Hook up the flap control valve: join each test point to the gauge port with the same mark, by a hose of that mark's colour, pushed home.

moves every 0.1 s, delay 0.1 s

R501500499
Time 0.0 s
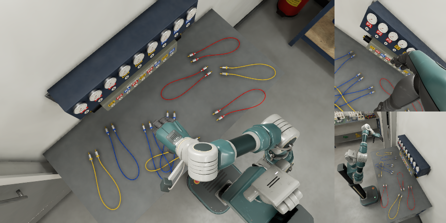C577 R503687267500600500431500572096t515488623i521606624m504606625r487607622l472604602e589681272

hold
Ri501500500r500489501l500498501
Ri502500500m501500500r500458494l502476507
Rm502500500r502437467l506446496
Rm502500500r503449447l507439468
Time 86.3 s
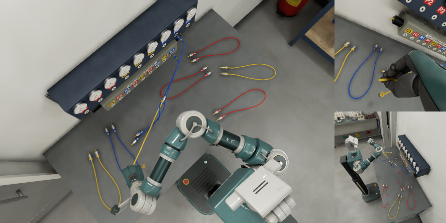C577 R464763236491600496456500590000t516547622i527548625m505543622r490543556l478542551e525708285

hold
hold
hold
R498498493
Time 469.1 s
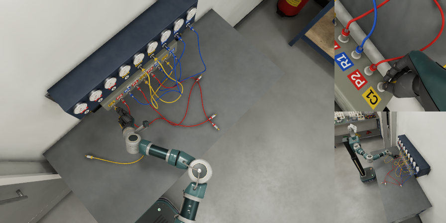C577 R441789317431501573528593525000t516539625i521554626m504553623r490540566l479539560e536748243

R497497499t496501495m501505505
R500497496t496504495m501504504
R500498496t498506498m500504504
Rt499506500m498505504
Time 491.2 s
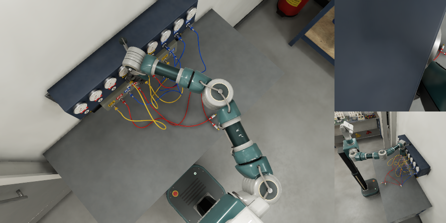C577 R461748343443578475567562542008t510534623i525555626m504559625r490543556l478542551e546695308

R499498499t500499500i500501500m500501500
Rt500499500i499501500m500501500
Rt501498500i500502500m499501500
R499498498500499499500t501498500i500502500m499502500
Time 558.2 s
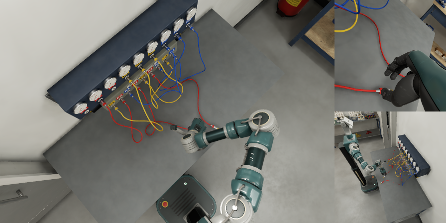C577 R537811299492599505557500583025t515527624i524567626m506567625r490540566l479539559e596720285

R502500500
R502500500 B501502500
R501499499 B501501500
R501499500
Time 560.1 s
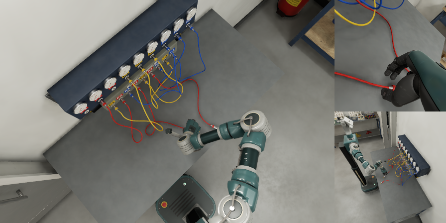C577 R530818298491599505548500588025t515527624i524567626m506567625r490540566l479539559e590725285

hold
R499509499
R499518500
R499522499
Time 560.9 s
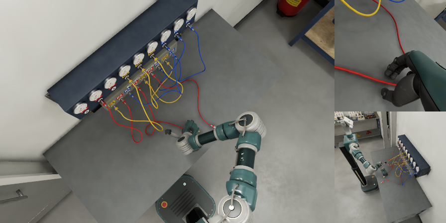C577 R529827299491599505548500588025t515527624i524567626m506567625r490540566l479539559e586730285

R499506498t501499501
hold
Rm501501502
hold
Rt501504500i500494500m500497501
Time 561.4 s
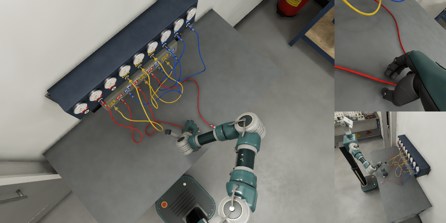C577 R529827299491599505548500588024t514527624i524567626m506566624r490540566l479539559e586730285

Rm500497501
Ri500494500m500496501
Rt501505500i500494500m500496501
Ri500494500m500496501
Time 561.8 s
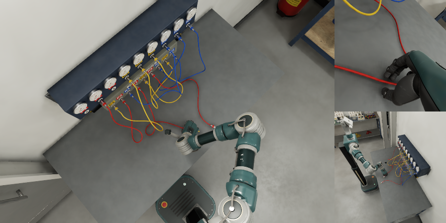C577 R529827299491599505548500588019t514528624i524561626m506563625r490540566l479539559e586730285

Rt501505500i500494500m500496501
Rt502506500i500494500m500496501
R501507499500500500500t502507500i500494500m500496501
Rt502508499i500493499m500496500
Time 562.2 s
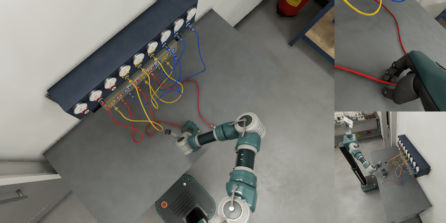C577 R529827299490599505548500588010t513530625i524553626m506557625r490540566l479539559e586730285

R501507499t502509499i500493498m500496500
Rt502510499m500496500
Rm500496500
Rt502510499m500496501
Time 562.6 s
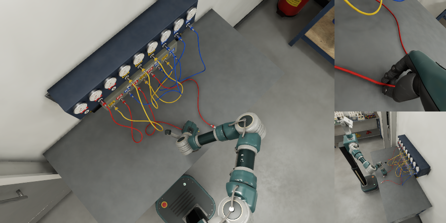C577 R529827298490599504547501588003t513532626i524547625m506553625r490540566l479539559e586730285

Rt502512499m500495500
Rt502513498m500495500
Rt502513497i499499500m500498499
Rt503524492i497493497m499493496r500500498l500500498
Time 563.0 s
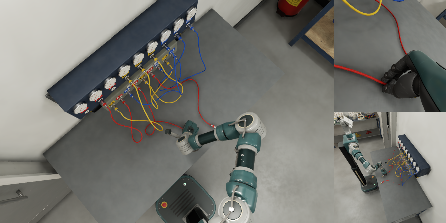C577 R529827299490599505548501588000t514534627i525549625m507550626r490540566l479539559e586729285

Rt504534486i495487494m498488493r500500497
Rt505537483i495486493m498486492l501500497
Rt505535484r500500497
R502506497r500500497l501501498
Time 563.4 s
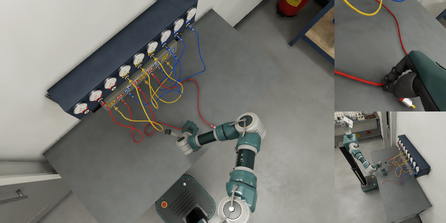C577 R529827299490599505548501588000t513537626i523544624m507550625r490540563l479539557e586730285

R502504492l501501498
R500501482i498489495r500500497l500500498
R497496467500500499500l500500498
R492492458500502499500r500501497l500500498
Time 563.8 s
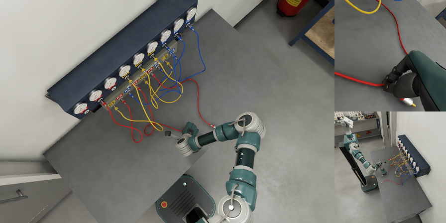C577 R529827295490599505548501588000t513538626i521545624m506550625r490540560l479540554e586730285

R489488456500506500500l500501498
R490490466500507500500r500501498l500501498
R495495482500505500500
Rr499501499l500501499
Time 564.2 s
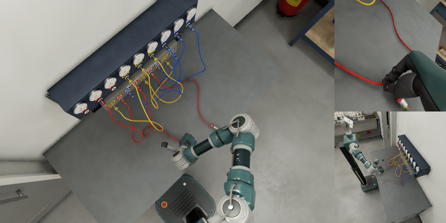C577 R525823280491599505554500584000t513538626i522545624m506550625r490541557l479541552e581735285

Rt505527489i498493496m499489495r499501499l500501499
Rt504519494i500496499m499493498
Rr500501499
hold
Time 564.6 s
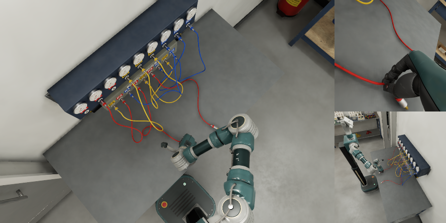C577 R525823280491599505555501584000t513538626i524546624m506550625r490542556l478542551e581735285

Rm499493497
Rr500501500
hold
R497498493500502500500
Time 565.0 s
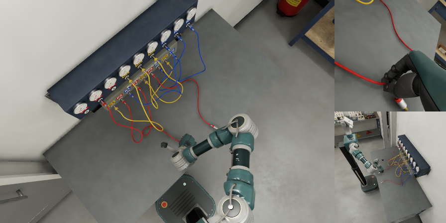C577 R525823280491599505555501584000t513538626i524546624m506550625r490543556l478542551e581735285

R491495479500507500500e483507501
R484493466500512500500e468512502
R480492461500516500500e458512502
R479493461500518499500e453511501
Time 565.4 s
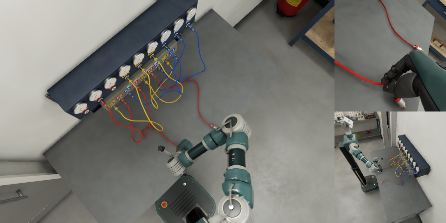C577 R521821272491599506564501577000t513537626i524546624m506550626r490543556l478542551e574738285

R478494462500519499500t504522492i497494498m500492496e451508499
R477494463500519500500t504525491i496493497m499490495e452507496
R477495464500519500500e453505494
R477496466500520500500t504521493i498494498m499492496e454502493
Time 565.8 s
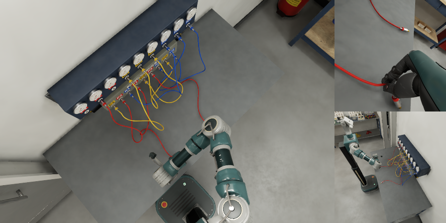C577 R512819257493599508581501558000t512537626i523546624m506550625r490543556l478542551e555742284

R476496467500520500500t505524491i498493497m500491495e456500492
R474496467500520500500t504520494i499495498m501493497e457498490
R474497467500520500500t504522492i498493497m500492496e458496489
R473497467500520500500t504520493i498494497e459493488
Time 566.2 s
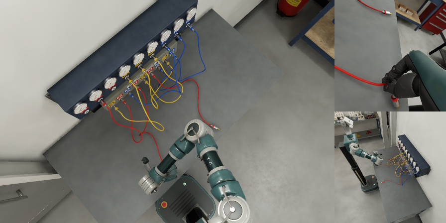C577 R503818244496599510594500533000t512538626i523547625m506550625r490543556l478542551e537743281

R473497468499520500500t504523491i498492496m499491495e461491487
R472498467499519500500t504519494i498494498m500492497e462490486
R471498468500518501500t504522492i498493497m500491496e467495484
R471498468500517500500e473503481
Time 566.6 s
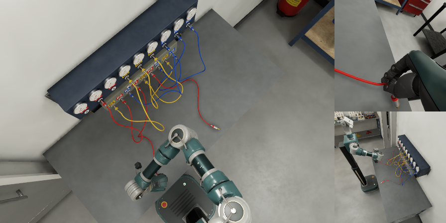C577 R492817231499599510600500507000t513538626i524547624m507551625r490543556l478542551e520740275

R470498468500517500500t503519494i497495498m498493497
R471499469499515500500t503520493i497495498m498492496
R473500472499512501500t504523491i497493497m498491495
R478500477500509501500t504519494i498494498m499493497
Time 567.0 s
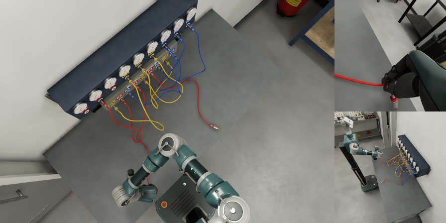C577 R480816219502599510599500485000t512538626i524547625m506550625r490543556l478542551e510742267

R482499482500506501500
R488500487500503500500
R494500493
hold
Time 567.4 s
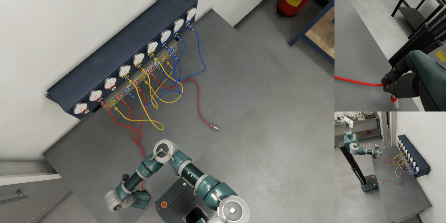C577 R474816213503599510597500477000t512537626i524546624m505550625r490543556l478542551e505744260

R501499499500500501500
hold
hold
hold
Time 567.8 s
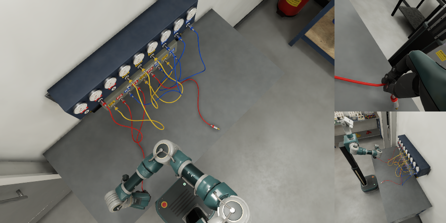C577 R474816213502599510597500477000t512537626i524546624m505550625r490543556l478542551e505744260

R493501501500502500500
R485502503500504500500
R472504505500508500500e491503487
R464506507500513500500e491509481
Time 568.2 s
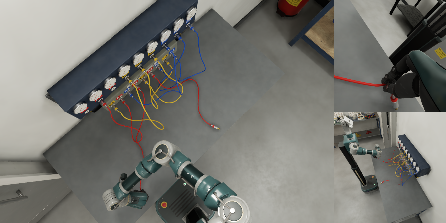C577 R470817214502599510596500473000t512537626i524546624m505550625r490543556l478542551e504744259

R461511510500516500500e489509477
R463515512500517500500t504523492i497494497m500492496
R469519513500515501500t505526491i497492497m500490495
R477520513500513501500t505528489i497491496m500489494
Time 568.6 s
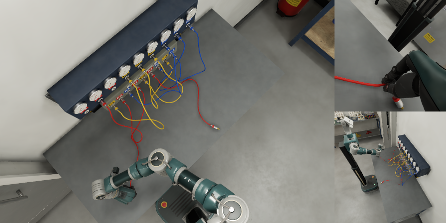C577 R454821218505599509588499453000t512537626i523546624m506550625r490543556l478542551e499746251

R487520511501509501500t506531487i497490495m499488493
R494516508501505501500t505533485i495488494m497486492
R498509504t505535485m496485492
Rt505534485
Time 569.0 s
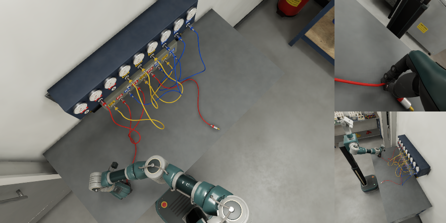C577 R450827222506600508583500444000t513539625i525545624m507552625r490543556l478542551e495747244

hold
R500508502
hold
hold
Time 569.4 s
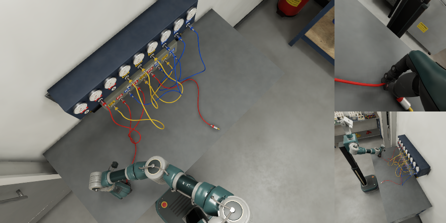C577 R449827222505600508583500444000t513539625i525546624m507552625r490543556l478542551e495747243

hold
Rt505526489i496493497m499489495r500499501l500499501
Rt503505496i499508501m500505499r500500503l500500503
R501508501501501499500t502484499i501524502m500518500r500498505l501497506
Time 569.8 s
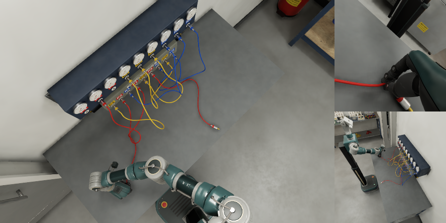C577 R449827222505600508583501444000t513540625i524547625m508552625r490543557l478541551e495747244

Rt502478500i500526501m499519501r500498508l501498505
R503506499500500499500t502474501i500525500m500523502l500499503
Rt501476500i499522499m499520502r500499505l500500502
Rt501480500i499516499m499517502r500500502l500500502
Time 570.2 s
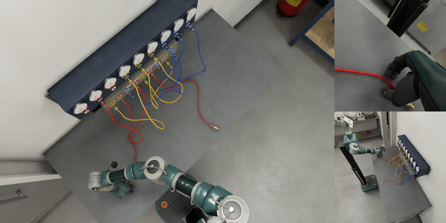C577 R449827223506600508582500443029t515526623i524572625m507569623r490540565l478539557e495747243

Rt500483500i499505500m499514502
R502504498t500500501i500498501m500505502l501500502
R503503493t500518499i500489501m500495501r500500498l501500499
R504500487t501531495i500485499m500488499r500500497l501500497
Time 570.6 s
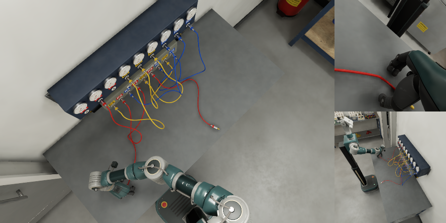C577 R449827222505600508582500443048t516514623i523580625m506576623r490540566l479539559e495747243

R505497479t502532493i499487498m500487498
R505489478t499490502i501501500m500503502r500500499l501500500
R505480479i501507502m501509503r500500502l500500502
R504473485t498478505i501507502m500509503
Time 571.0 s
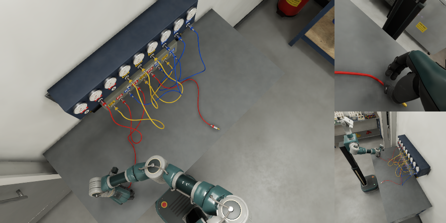C577 R450825215506599508583500444020t516534622i523569624m506568624r490540563l479539557e496748244

R502471490r500500502l500500502
R501478495l500500502
hold
R501498498
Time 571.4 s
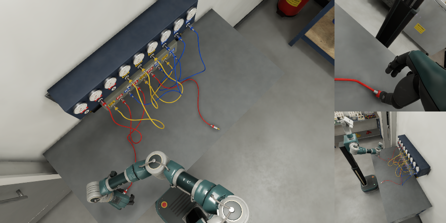C577 R451815212506599508583500444040t515519625i524574626m506574626r490540566l479539559e496745248

hold
hold
hold
R501495500500495500500t500502500i500498500m500498500
R500490500500489500500t500506500i500494500m500494500
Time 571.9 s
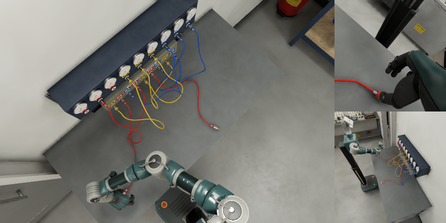C577 R451815212506599508582500443040t515519625i524574626m506574626r490540566l479539560e496745248

R500489499500480500500i500494500
R500492499500474500500t500506500i500494500m500494500
R501494500500470499500t500504499i500497499m500498499
R500494500500469499500t501513497i499493498m500494498r500500498l500500498
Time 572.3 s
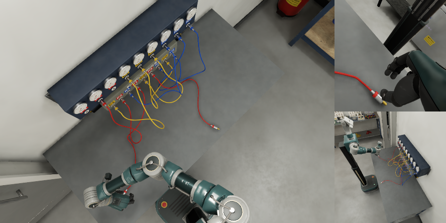C577 R451811212503600509595500470027t515526625i524567626m506568626r490540566l479539560e492741245

R501495500501469499500t500501500i500499500m500499500r499500500l500499500
R500495500501469500500i500501501r500500501l500499500e496499493
R501495501500469500500r500500501l500500501e499503495
R500495501500469499500e501506496
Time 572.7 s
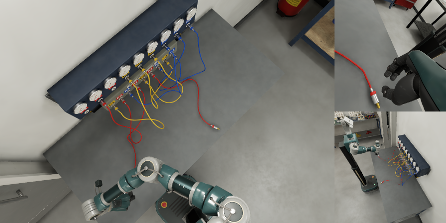C577 R450810212500599511600499507020t515530624i523565625m506566625r490540566l478539559e490739243

R500496502501469499500e500501498
R500497501501470499500e501501500
R499497502500470500500e501498504
R499499503500469500500e502499506
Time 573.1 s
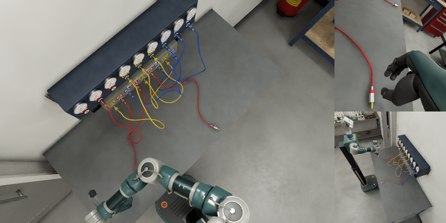C577 R450808213496599510588498548023t515527624i523566626m506566625r490540566l478539560e490740242

R499501503500469500500e504502507
R499501502501469500500e507505507
R500503502501470499500e510509509
R500503502501469500500e512510510
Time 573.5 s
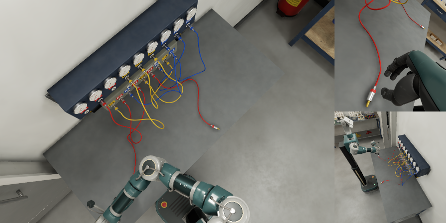C577 R449808214492599508555498584023t515527624i523566626m506566625r490540566l478539560e493741246

R500504501500469500500e515512512
R500503501500469500500e518513513
R500504501500470500500e520515514
R500504501500470500500e522515515
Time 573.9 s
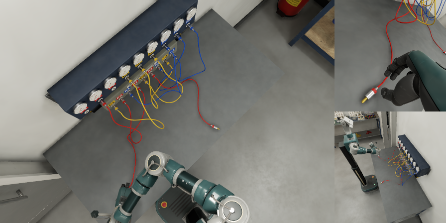C577 R449809215490599505520497598023t515527624i523566626m506566625r490540566l478539560e498745250

R499504501501469500500e518506518
R500505501501469500500e510491521
R499505501501469501500
R500505500500469500500
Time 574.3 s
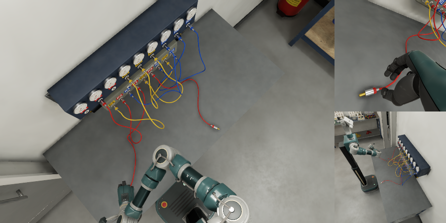C577 R448811215489599501478497597023t515527624i523566626m506566625r490540566l478539560e504747257

R500505500500469500500
R500505500500470500500
R500505500500472500500
R500506500500476500500
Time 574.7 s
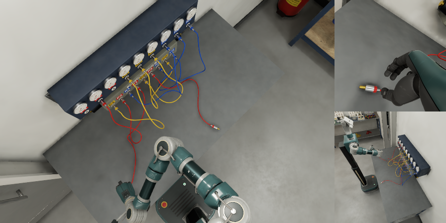C577 R448813215489599497439496579023t515527624i523566626m506566625r490540566l478539560e506739265

R500508500500483500500
R500509499500489500500
R500507499500495500500
hold
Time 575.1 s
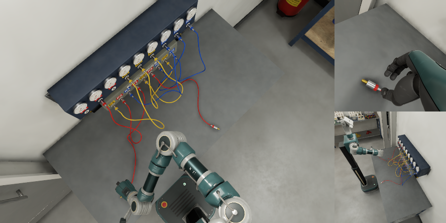C577 R448817216491599494420496560023t515527624i523566626m506566625r490540566l478539560e509735270

hold
R500499499500500500500
hold
R498503496500501500500
R495510490500502500500
R493516487500503500500e489509485
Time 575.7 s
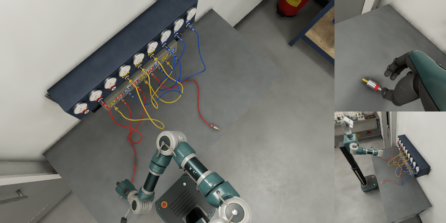C577 R448817216491599494420496560023t515527624i523566626m506566625r490540566l478539560e508735270

R494518489e488506485
R497518493e490503489
R500517497e492501492
R500514499e494500494
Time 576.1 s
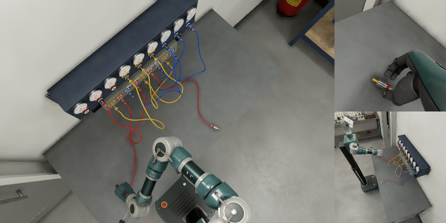C577 R446824212491599494422496562023t515527624i523566626m506566625r490540566l478539560e504738264

R500510500e495499495
R501508499500501500500e497500496
Re498502497
R500508500
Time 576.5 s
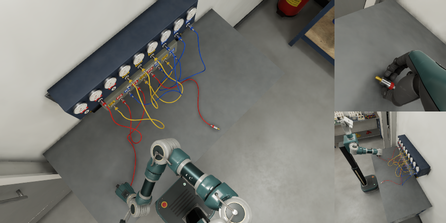C577 R446827211490599494422496562023t514528624i523566626m506566625r490540566l478539560e502737262

hold
Rt502499501m501500500
Rt501502500i500496499m501498500
Rt501505500i500494499m500495500
